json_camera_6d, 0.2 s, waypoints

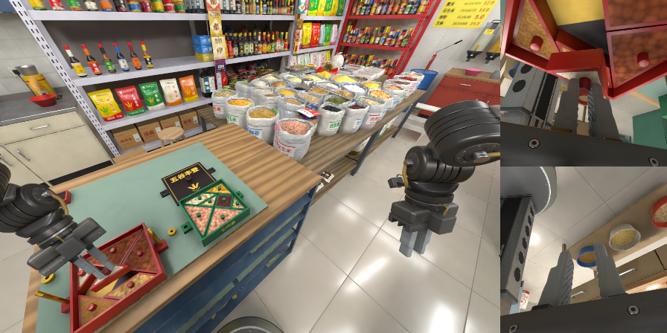R 379 192 390, 7 95 30, 98 -12 13, 24. L -357 251 407, 45 82 36, 51 -57 65, 12. Base. Camera 572, 0 -75 -66
{"right": {"position": [0.379, 0.192, 0.390], "rotation": [-0.164, -0.287, 0.944, 0.984, -0.120, 0.135], "gripper": 0.024}, "left": {"position": [-0.357, 0.251, 0.407], "rotation": [-0.733, 0.108, 0.672, 0.510, -0.566, 0.648], "gripper": 0.012}, "base": [0.000, 0.000, 0.000]}

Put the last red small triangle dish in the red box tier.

{"right": {"position": [0.378, 0.192, 0.391], "rotation": [-0.171, -0.289, 0.942, 0.983, -0.120, 0.141], "gripper": 0.024}, "left": {"position": [-0.356, 0.262, 0.416], "rotation": [-0.734, 0.109, 0.671, 0.509, -0.567, 0.648], "gripper": 0.000}, "base": [0.000, 0.000, 0.000]}
